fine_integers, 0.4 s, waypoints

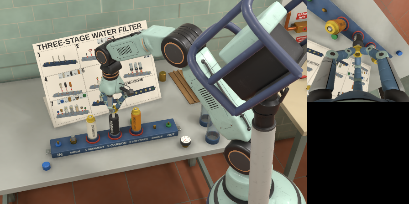R 507 -191 185, -1 0 -100, 76 66 -1, 16, tips 0 -16 146, 13 8 146, -15 8 146. Base. Camera -3 930 1266, 22 -72 -65, -95 -30 1
50732,-19086,18521,-13012,-28532,50,1612,0,-1560,14560,1317,764,14611,-1518,842,14612,0,0,0

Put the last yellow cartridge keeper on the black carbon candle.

50778,-18983,16395,-13024,-28611,-67,163,0,-545,14056,-241,26,13793,96,-51,13687,3,-20,9
